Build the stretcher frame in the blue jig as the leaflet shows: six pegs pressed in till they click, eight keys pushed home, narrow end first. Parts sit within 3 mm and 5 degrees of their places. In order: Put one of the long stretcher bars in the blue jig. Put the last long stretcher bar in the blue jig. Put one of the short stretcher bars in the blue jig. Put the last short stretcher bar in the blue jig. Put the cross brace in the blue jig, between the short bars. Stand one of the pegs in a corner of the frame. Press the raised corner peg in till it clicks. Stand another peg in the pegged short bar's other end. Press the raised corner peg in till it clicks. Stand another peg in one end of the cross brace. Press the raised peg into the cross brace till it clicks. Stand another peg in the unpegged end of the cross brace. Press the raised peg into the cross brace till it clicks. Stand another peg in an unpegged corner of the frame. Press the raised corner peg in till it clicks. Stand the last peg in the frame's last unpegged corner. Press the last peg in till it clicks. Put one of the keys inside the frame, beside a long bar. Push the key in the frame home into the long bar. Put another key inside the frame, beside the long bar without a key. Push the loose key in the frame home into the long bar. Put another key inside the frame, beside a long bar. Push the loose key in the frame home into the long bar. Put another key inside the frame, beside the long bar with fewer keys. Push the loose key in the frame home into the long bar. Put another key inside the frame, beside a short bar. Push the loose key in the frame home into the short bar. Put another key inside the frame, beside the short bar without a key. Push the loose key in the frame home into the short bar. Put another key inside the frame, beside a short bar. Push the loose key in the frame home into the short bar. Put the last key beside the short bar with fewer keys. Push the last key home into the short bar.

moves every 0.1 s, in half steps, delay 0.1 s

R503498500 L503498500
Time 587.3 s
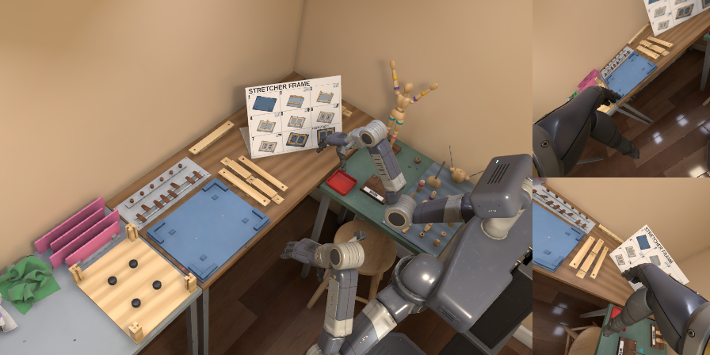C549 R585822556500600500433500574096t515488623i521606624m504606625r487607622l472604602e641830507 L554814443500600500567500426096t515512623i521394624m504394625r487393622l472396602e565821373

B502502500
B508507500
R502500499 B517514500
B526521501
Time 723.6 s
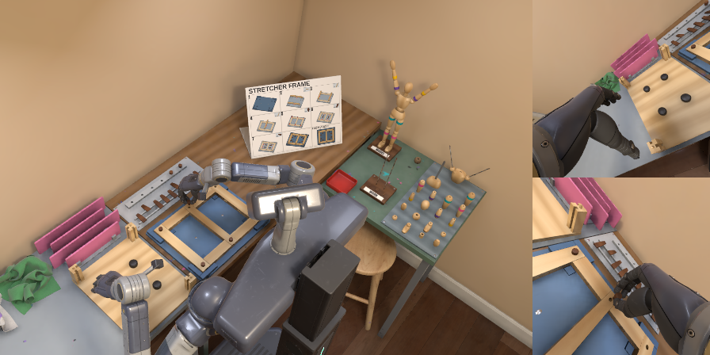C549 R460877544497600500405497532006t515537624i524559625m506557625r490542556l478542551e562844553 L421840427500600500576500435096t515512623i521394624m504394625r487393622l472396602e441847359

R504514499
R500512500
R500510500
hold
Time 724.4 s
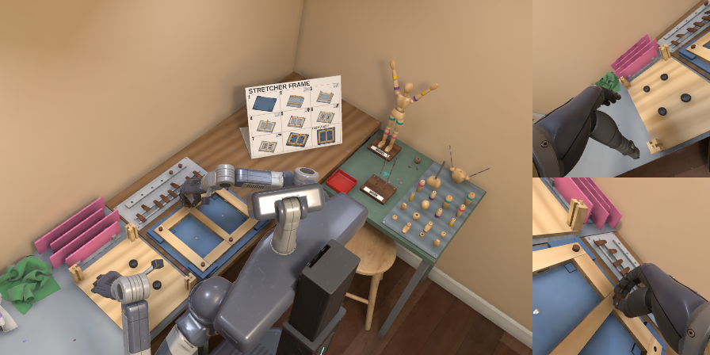C549 R460881544492600501406493532006t515537624i524559625m506557625r490542556l478542551e565849550 L421840427500600500576500435096t515512623i521394624m504394625r487393622l472396602e441847359

Rt501500500i500499500m500499500
Rt500499500i500502500m500502500
Rt500498500i500503500m500503500
Rt500497500i500504500m500505500
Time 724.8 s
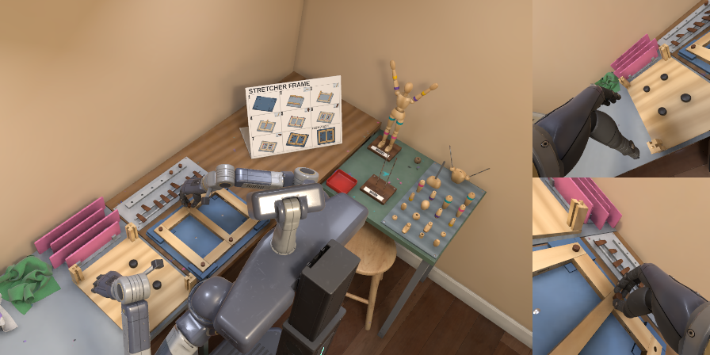C549 R460881544492600501406493532008t515535624i524559625m506558625r490542556l478542551e565849550 L421840427500600500576500435096t515512623i521394624m504394625r487393622l472396602e441847359

Rt500493500i500507500m500508500r500499502l500499501
Ri500505500m500506500r501497503l501497503
Rr500499506l501498505
Rt500498500r500499504
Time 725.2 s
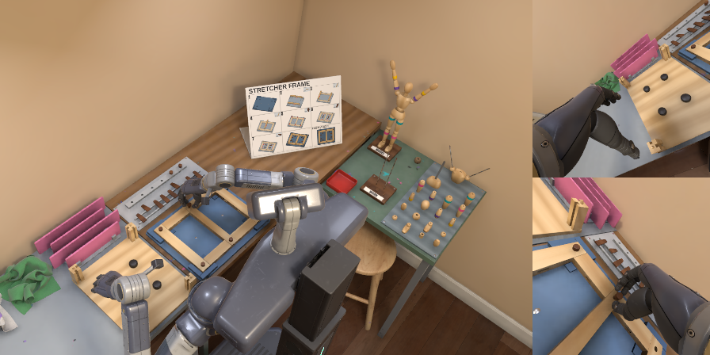C549 R460881544493600501406493532021t515529624i524566625m506565625r490541558l478540552e565849550 L421840427500600500576500435096t515512623i521394624m504394625r487393622l472396602e441847359

Rm501500500r500500503
R502490500r500500502l500500502
R502474500r500500502
R509472498499500498500r500500502l500500502
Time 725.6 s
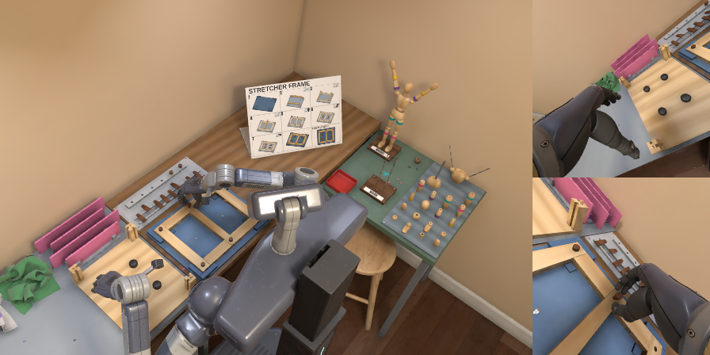C549 R460880544493600501406493532023t515528624i524566625m506566625r490540562l478539556e565848550 L421840427500600500576500435096t515512623i521394624m504394625r487393622l472396602e441847359

R519486499500500492500r500500502
R522500501499500489500r500500502l501500502
R518508500498500491500r500500502
R512510501
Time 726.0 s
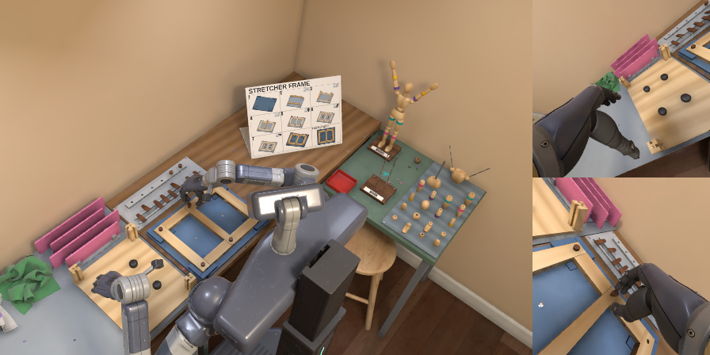C549 R463877544497600501405497532024t515528624i524567625m507566625r490540564l478539558e565846552 L421840427500600500576500435096t515512623i521394624m504394625r487393622l472396602e441847359

R506514500500498498500
R502516499e502500500
R502518500
R502522500
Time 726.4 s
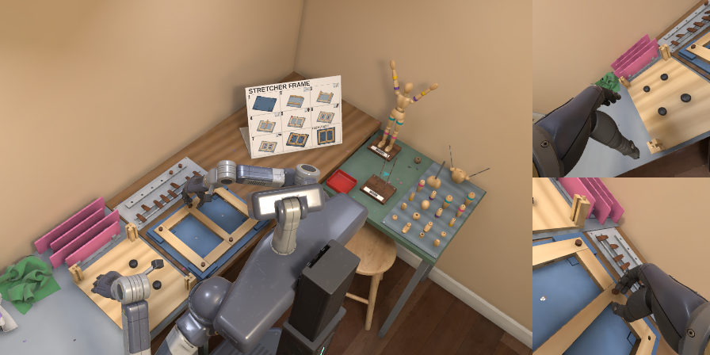C549 R465879544499600500405499531024t515528624i524566625m507566625r490540566l479539559e565846552 L421840427500600500576500435096t515512623i521394624m504394625r487393622l472396602e441847359

R504526501i500500501
R506528501
R506526500
hold
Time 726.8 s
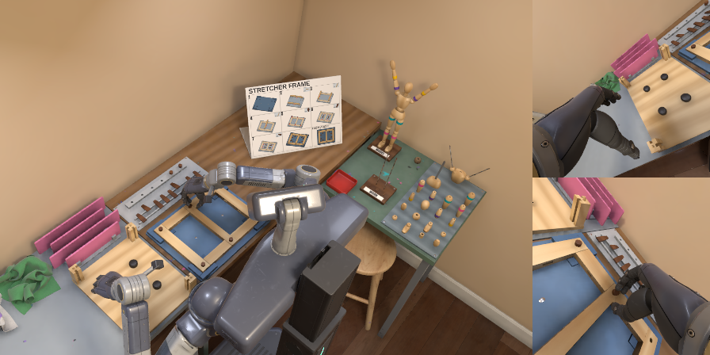C549 R464880544497600500405497531023t515528624i524565624m507566625r490540566l479539559e566847551 L422840426500600500576500435096t515512623i521394624m504394625r487393622l472396602e441847359

Ri500499501
Ri500498500
R510510502
R510498502i499497500
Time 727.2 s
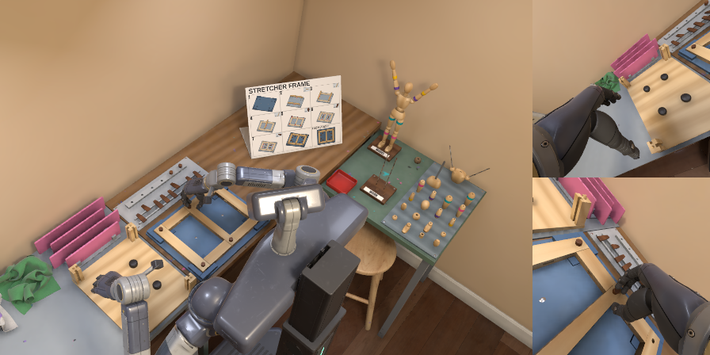C549 R464881544497600500405498531025t515528624i524569626m507566625r490540566l479539559e566847551 L421840426500600500576500435096t515512623i521394624m504394625r487393622l472396602e441847359

R507488504i499495500
R500478506i498494499
R487478526i499494499
R466486555i500500499
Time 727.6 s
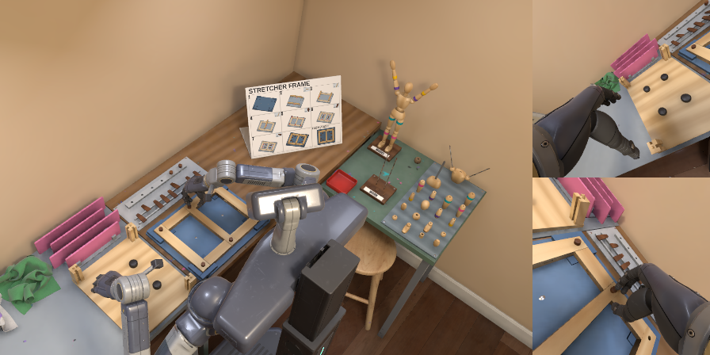C549 R465879545500600500405500532023t515528624i524566626m507566625r490540566l479539559e565845552 L421840427500600500576500435096t515512623i521394624m504394625r487393622l472396602e441847359

R449494580e458474512
R441498595i500502500e448470512
R437498602e438474507
R437498602e429476503
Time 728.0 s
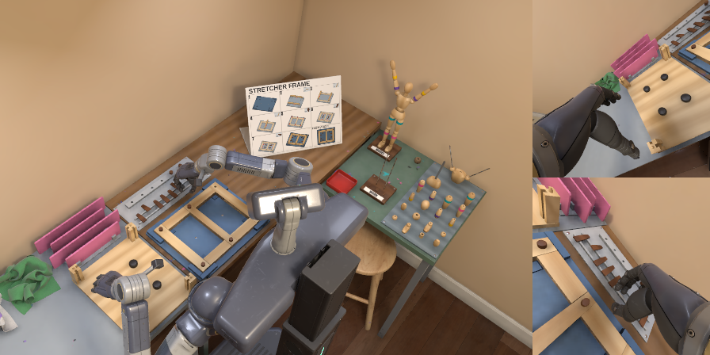C549 R456877558500600500405500532023t515528624i524565625m507566625r490540566l479539559e556840554 L421840427500600500576500435096t515512623i521394624m504394625r487393622l472396602e441847359

R441498596e424476498
R445500589e422476491
R459506566
R481516534
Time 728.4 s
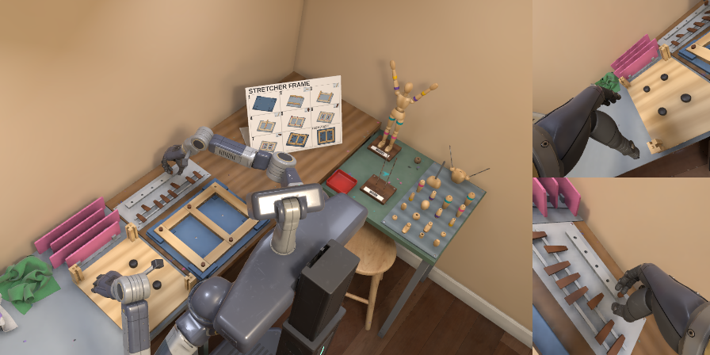C549 R442877580500600499405501531023t515528624i523566625m507566625r490540566l479539559e540834554 L421840427500600500576500435096t515512623i521394624m504394625r487393622l472396602e441847359

R497518512
R501508502502502500500
hold
hold
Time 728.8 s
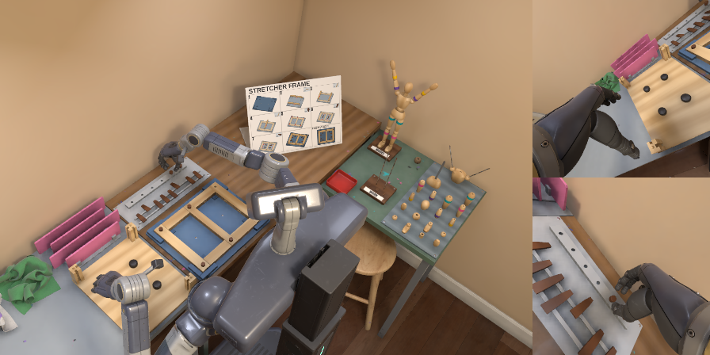C549 R438880587500600500405500532023t515528624i523566625m507566625r490540566l479539559e535834553 L421840427500600500576500435096t515512623i521394624m504394625r487393622l472396602e441847358

hold
hold
R502514499
R502528499
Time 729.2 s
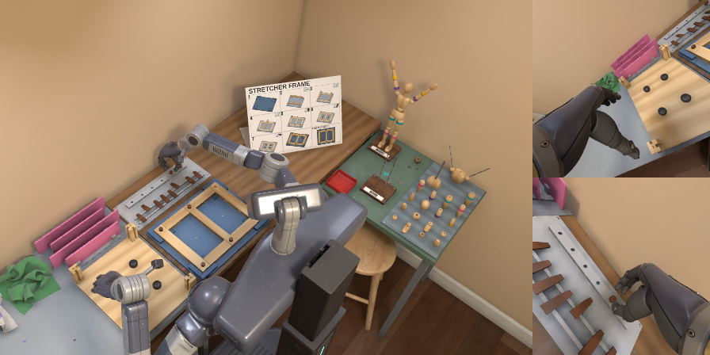C549 R438880587500600500405500532023t515528624i523566625m507566625r490540566l479539559e535834553 L421840427500600500576500435096t515512623i521394624m504394625r487393622l472396602e441847359

R500526498
R500516498501500502500
hold
hold
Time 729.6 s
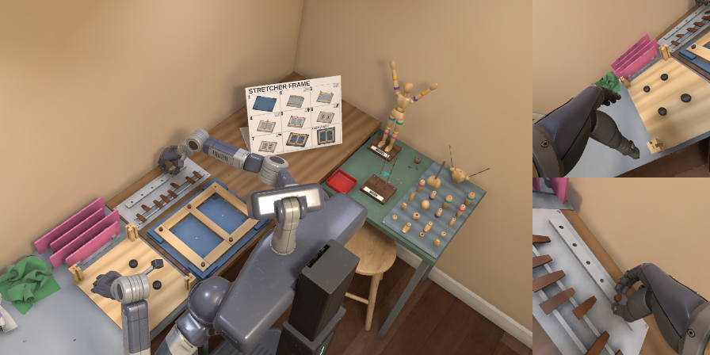C549 R438886587500600500405499532023t515528624i523566625m507566625r490540566l479539559e535837552 L421840427500600500576500435096t515512623i521394624m504394625r487393622l472396602e441847359

hold
R502498500
Rt500505500i500496500m500496500
R502500499i500495500m500495500
R504500499t500505500i500495500
R504500501t500505500i500495500m500495500
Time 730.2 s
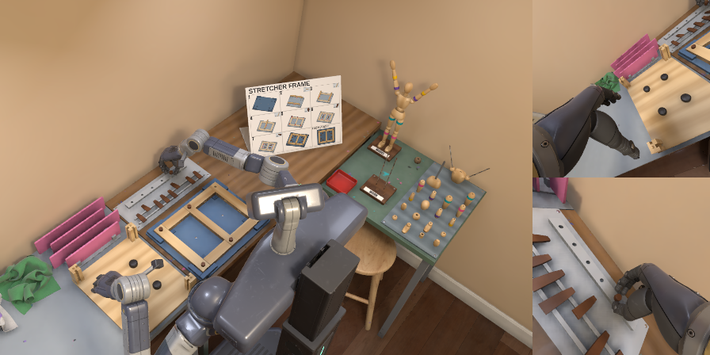C549 R438886587499600501405499532017t515531624i523563625m507563625r490540566l479539559e536837552 L421840427500600500576500435096t515512623i521394624m504394625r487393622l472396602e441847359

Rt500504500i500495500m500495500
Rt500505500i500495500m500495500
Rt500500499i500499500m500495500
Rt500505498i500498499m499499499
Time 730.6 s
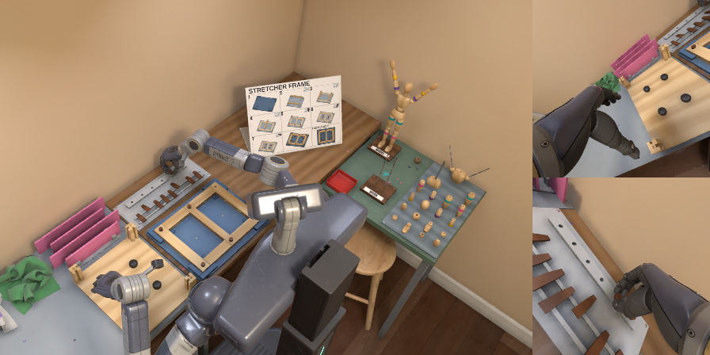C549 R438886587499600501405499532009t515534625i524558626m507558625r490540566l479539559e536838552 L421840427500600500576500435096t515512623i521394624m504394625r487393622l472396602e441847359

R502498499t501510497i499496498m499498498r500501498l500500498
R502492499r500500497
R502484499l501500497
R502476499500498500500t501507498m500497499r500500497
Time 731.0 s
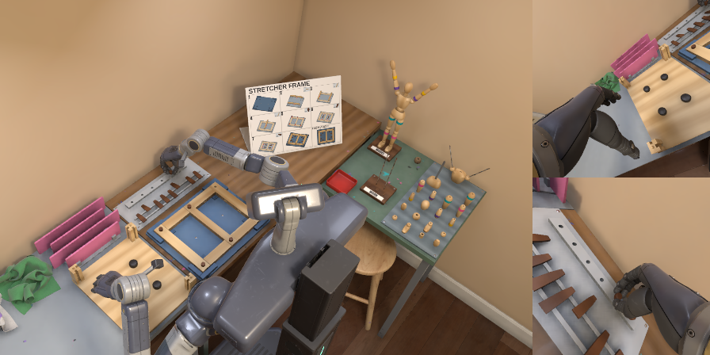C549 R438885587499600501405499532007t515536624i524558625m506558625r490540564l479539558e536837552 L421840427500600500576500435096t515512623i521394624m504394625r487393622l472396602e441847359

R507468496500496500500r500500497l501501498
R529460483500490500500t501507498i499495499r500500497l500500498e530488514
R556456467500482500500i499494498r500500497l500500498e560496517
R582470453498476500500t501508497m500496498l500500498e583512513
